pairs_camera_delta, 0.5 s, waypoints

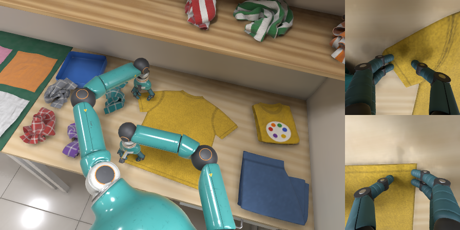R -186 193 1101, -8 55 83, -95 -30 11, 37, tips 0 -28 145, 12 26 146, -12 26 146. L -155 -96 1283, -6 53 84, 94 31 -13, 37, tips 0 27 145, 12 -26 147, -12 -26 147. Base. Camera 1842, 6 -53 -84

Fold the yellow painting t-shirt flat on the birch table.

R: position x=+0 y=+2 z=+3 grip=-3 thumb thumb_x=+0 thumb_y=+3 thumb_z=+0 index index_x=+0 index_y=-1 index_z=+0 middle middle_x=+0 middle_y=-2 middle_z=+0 | L: position x=+0 y=+3 z=+5 grip=-3 thumb thumb_x=+0 thumb_y=-3 thumb_z=-1 index index_x=+0 index_y=+2 index_z=-1 middle middle_x=+0 middle_y=+2 middle_z=-1
